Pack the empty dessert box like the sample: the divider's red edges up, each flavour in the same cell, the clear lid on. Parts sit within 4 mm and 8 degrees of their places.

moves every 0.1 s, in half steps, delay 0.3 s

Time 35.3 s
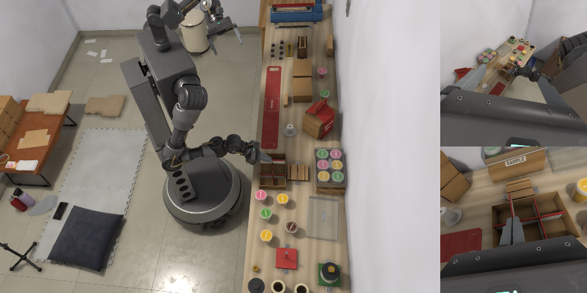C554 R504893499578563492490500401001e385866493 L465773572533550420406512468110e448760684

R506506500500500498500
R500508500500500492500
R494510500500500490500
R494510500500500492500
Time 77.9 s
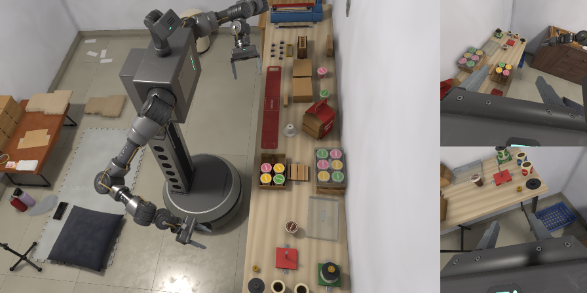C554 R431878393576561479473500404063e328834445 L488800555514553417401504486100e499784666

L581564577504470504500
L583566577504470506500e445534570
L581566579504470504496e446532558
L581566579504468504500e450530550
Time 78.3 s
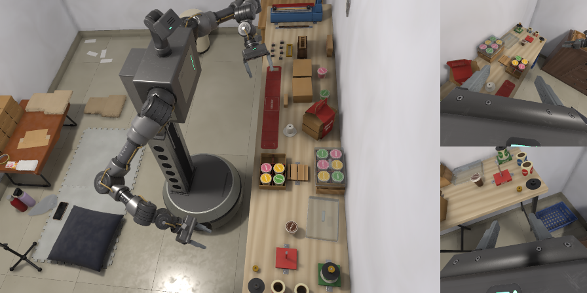C554 R431878393576561479473500404063e328834445 L504813570530556422406502466095e489795681

L579566579502468504500e450530546
L581566579502468504500
L581566579504470504495
L579564579504470504500
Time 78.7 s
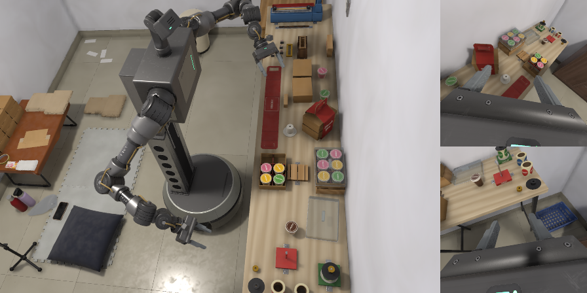C554 R431878393576561479473500404063e328834445 L520826585543558431415500447091e478801691

L579564579502470504500
L579566579502468504500
L581566581504468504496
L579566581504468506500
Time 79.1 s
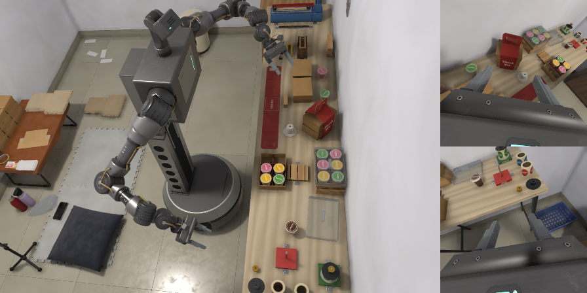C554 R431878393576561479473500404063e328834445 L535838601554561442427499431086e471805697

L577564579502470504497
L577564577502470504500
L579564579504470504500
L579564579504468504500
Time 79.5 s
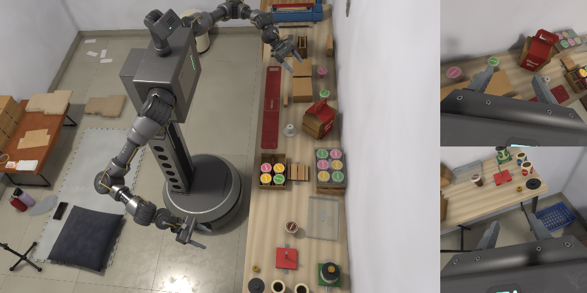C554 R431878393576561479473500404063e328834445 L550851617562564455443498418079e469809697

L579566579502468504496
L577566577502468504500
L577562577502470504500
L577562577504470504500
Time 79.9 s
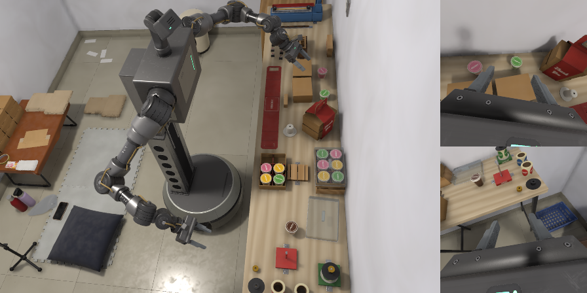C554 R431878393576561479473500404063e328834445 L566865633568567470461498408075e470814694

L575560575504470504497
L563552561502474504500
L548540548502480502500
L527520525500488500500
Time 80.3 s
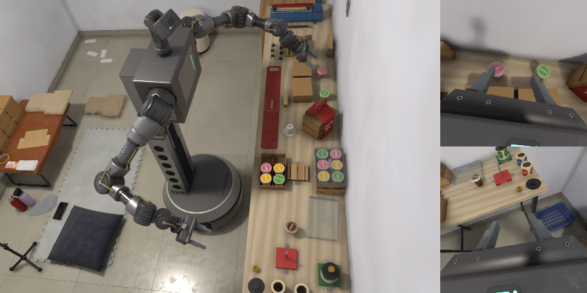C554 R431878393576561479473500404063e328834445 L580877649570570486481499402072e476819687

L512506508
hold
hold
hold
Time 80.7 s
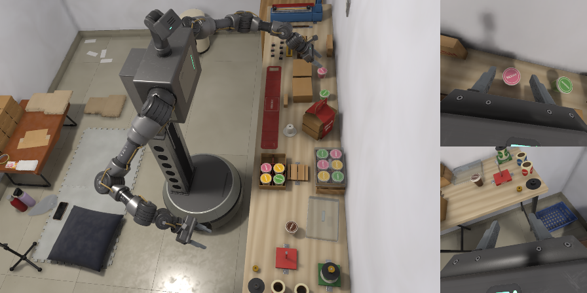C554 R431878393576561479473500404063e328834445 L587883656570571493490500400072e479821681

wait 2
L504518498500500500496
L508538498
L512558496502500502500
L516562495502500502496
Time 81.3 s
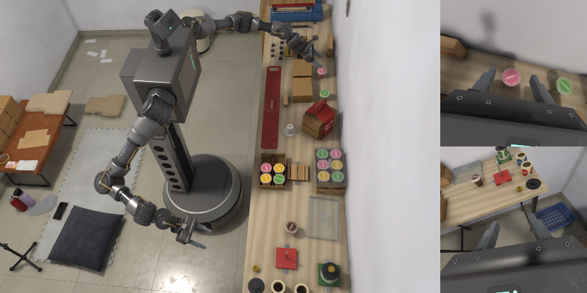C554 R431878393576561479473500404063e328834445 L587883655571570493490500400072e480821681

L516558495
L514544497500500500496
L512530500
L510520500
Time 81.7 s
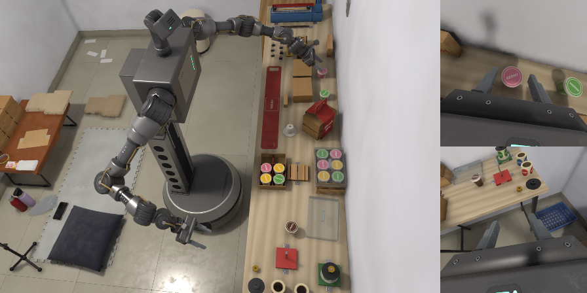C554 R431878393576561479473500404063e328834445 L589892655570571493490500400064e482825675

hold
hold
L500500500
L500500500500500500496
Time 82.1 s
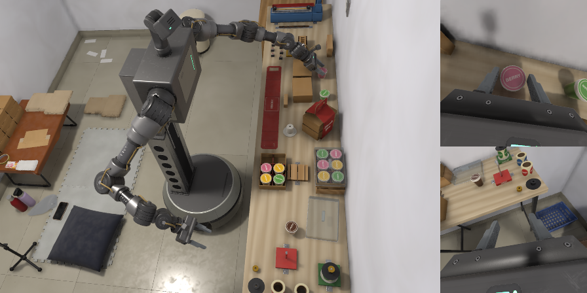C554 R431878393576561479473500404063e328834445 L592899654570571493490500400060e485827668

hold
L500500500
L500500500500500500496
hold
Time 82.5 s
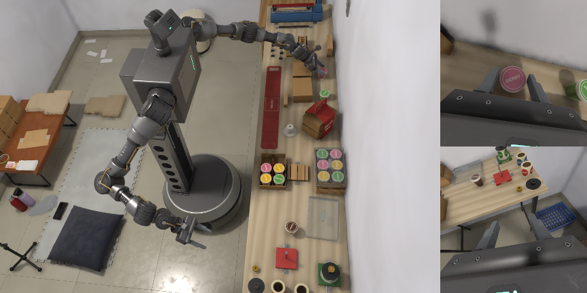C554 R431878393576561479473500404063e328834445 L592900654570571493490500400056e485827668

L500500500500500500496
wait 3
L500500500500500500496
hold
hold
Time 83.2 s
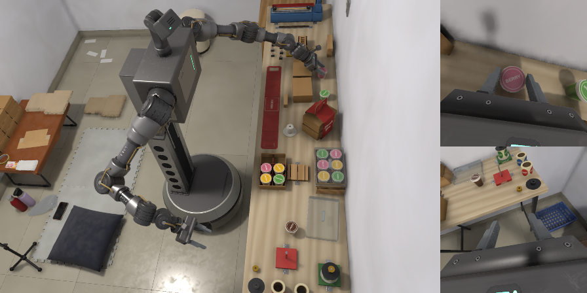C554 R431878393576561479473500404063e328834445 L592900654570571493490500400053e485827668

L500484500
L498466500
L496438496500502500500
L490418490500504500500
L477402475500508500500
L462402458500512500500
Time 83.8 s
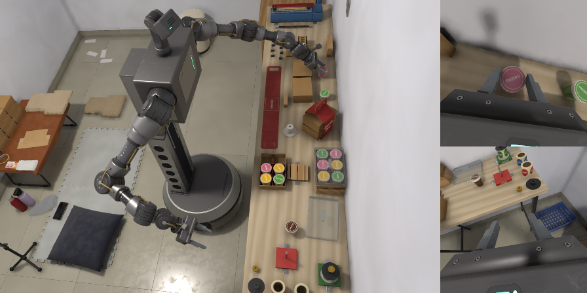C554 R431878393576561479473500404063e328834445 L592896654570571493490501400053e485826669

L443422436500516500500
L429448421498520500500
L420478409498522500500
L416496405500522500500
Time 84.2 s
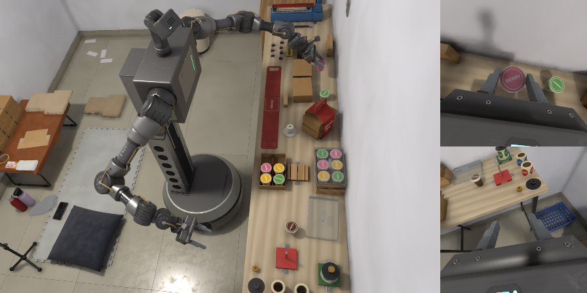C554 R431878393576561479473500404063e328834445 L585876647570571489483501401053e480818682

L414508403500522500500
L414510403500522500500
L416510405500522502500
L416508405500522502500
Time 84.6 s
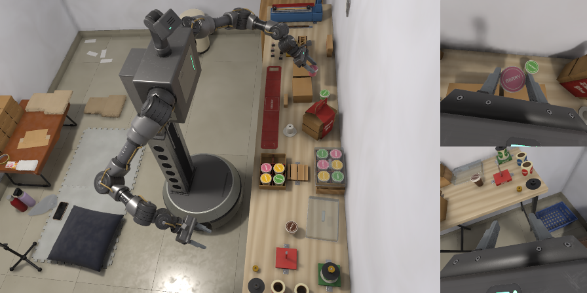C554 R431878393576561479473500404063e328834445 L569874629567571479469501405053e476819686

L416508403498524502500
L418508401498524500500
L422510399500524500500
L424510397500524500500
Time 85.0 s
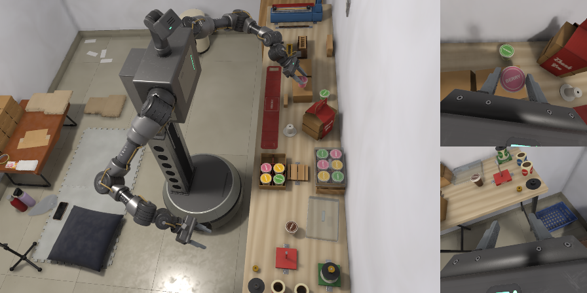C554 R431878393576561479473500404063e328834445 L553875610563571469456501410053e474823685

L430510395500524500500
L434510393500524500500
L439510388500524500500
L443508388498524500500
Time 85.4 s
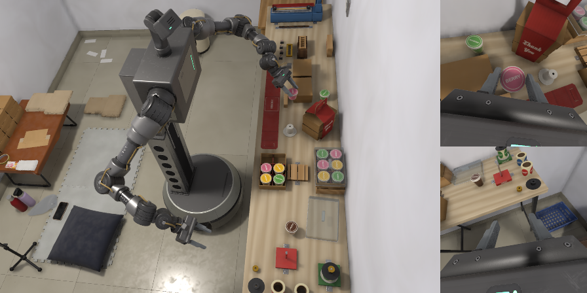C554 R431878393576561479473500404063e328834445 L539877590558571460442501419053e476828679

L447510386498524500500e527524427
L453510384500524502500
L459510382500524500500
L463510381500522500500
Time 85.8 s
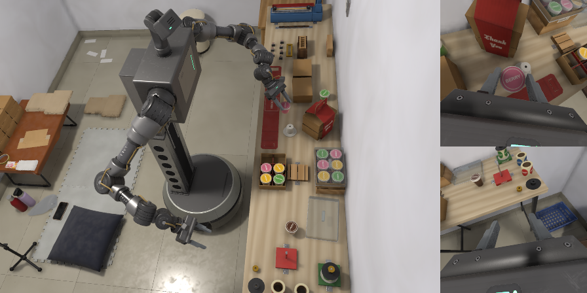C554 R431878393576561479473500404063e328834445 L529879571551571452431501428053e480833670

L467510379500520500500
L471510379500520500500
L477510379500520500500
L483510379500520500500
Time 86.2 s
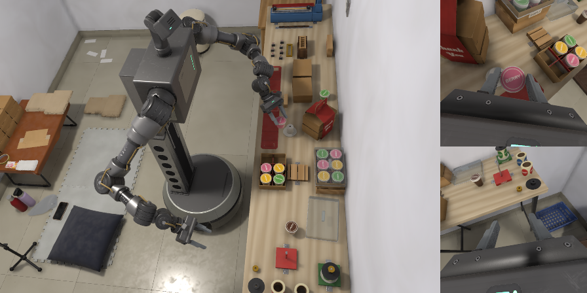C554 R431878393576561478473500404063e328834445 L521882545542571444420500441053e486838648

L485510379500518500500
L487512382500518500500
L490508400498514500500
L493506424498510500500
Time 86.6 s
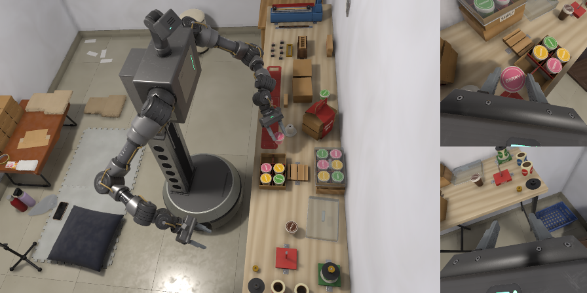C554 R431878393576561478473500404063e328834445 L517884521534571439412500452053e489839628

L494502458
hold
L500498502500500500500
hold
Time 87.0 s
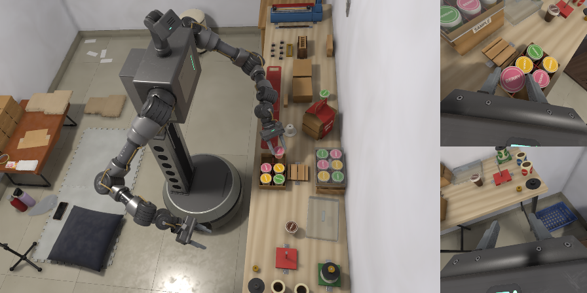C554 R431878393576561479473500404063e328834445 L516886504529571436409500459053e489838613

hold
hold
L500500500
hold
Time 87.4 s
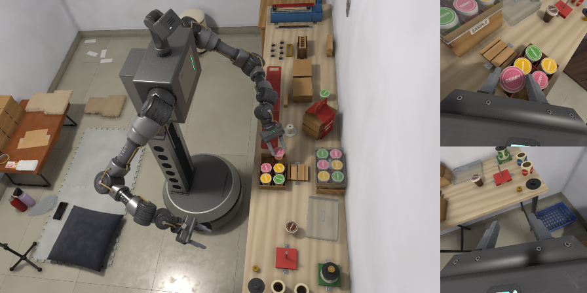C554 R431878393576561479473500404063e328834445 L516885505529571436409500459053e489838613

hold
L504510500
L506522500
L506538500
L502546500
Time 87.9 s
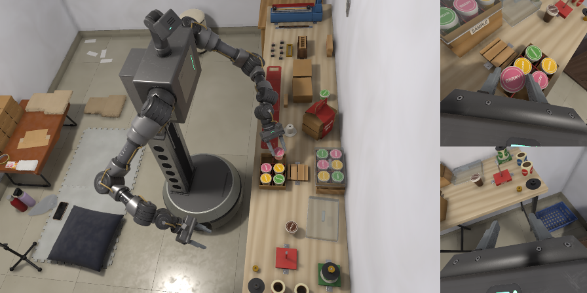C554 R431878393576561479473500404063e328834445 L516886504529571436409500459053e489838613

L500546500
L500538500
L500528500
L500520500
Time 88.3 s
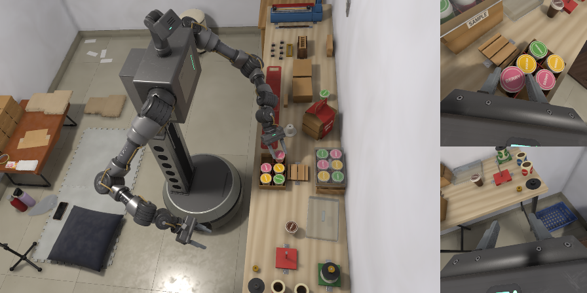C554 R431878393576561479473500404063e328834445 L517894504529571436409500459053e487840612

L500512502
L500504502
hold
hold
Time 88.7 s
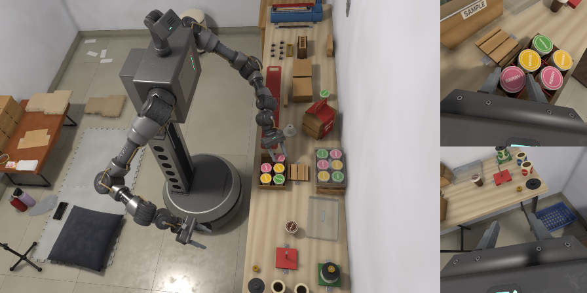C554 R431878393576561479473500404063e328834445 L517899504529571436409500459053e486842612

L500500500500500500510
hold
hold
hold
hold
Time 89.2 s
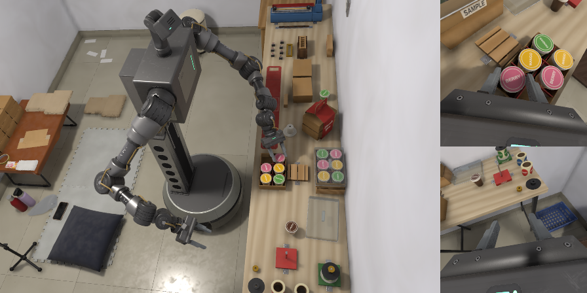C554 R431878393576561479473500404063e328834445 L517899504529571436409500459063e486842612

hold
L500486502
L502470506
L507454528500494500500
L514450555500488500500e512494552
L522458585500484500500e507500576
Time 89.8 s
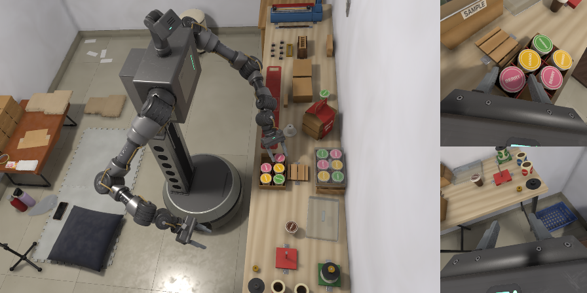C554 R431878393576561479473500404063e328834445 L517896504529571436409500459063e487841612

L526472607500480500503
L529486619500476500500
L529494621500474500500
L531496619500472500500
